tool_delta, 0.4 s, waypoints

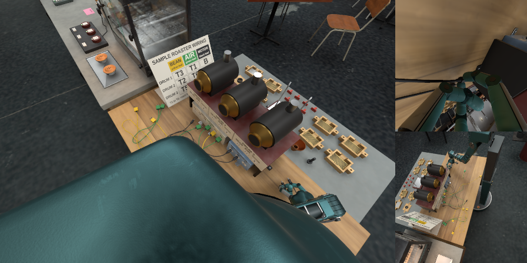R 418 816 153, -14 75 65, -16 -66 73, 20, tips 0 29 107, 11 7 149, -11 6 149. Base. Head 61 60. Camera 852, 0 87 50, 100 0 0

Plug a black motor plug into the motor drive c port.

R566522487507478526485t500500500i485491490m515491490 B500500500
